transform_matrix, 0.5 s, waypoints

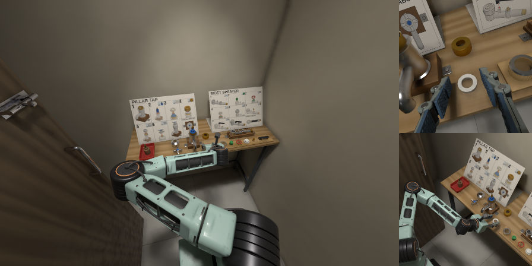R 562 -58 45, 80 -5 -60, -6 -100 0, 53. Base. Camera 2 118 671, 73 -15 -67, -20 -98 0
matrix: 0.600 -0.059 0.798 0.562 -0.038 -0.998 -0.045 -0.058 0.799 -0.003 -0.601 0.045; gripper: 0.053
base: 0.000 0.000 0.000

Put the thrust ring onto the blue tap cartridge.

matrix: 0.600 -0.059 0.798 0.573 -0.038 -0.998 -0.045 -0.058 0.799 -0.004 -0.601 0.026
